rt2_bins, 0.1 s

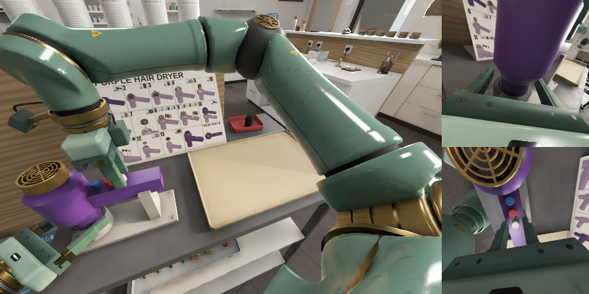R 491 -48 160, -1 0 -100, 93 -36 -1, 30. L 531 43 64, 40 -91 -9, -92 -40 0, 86. Base. Head -42 39. Camera 192 -57 409, 58 -52 -62, -67 -75 0

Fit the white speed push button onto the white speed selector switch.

0 128 128 138 128 128 128 186 124 138 129 128 128 128 56 128 128 128 128 128
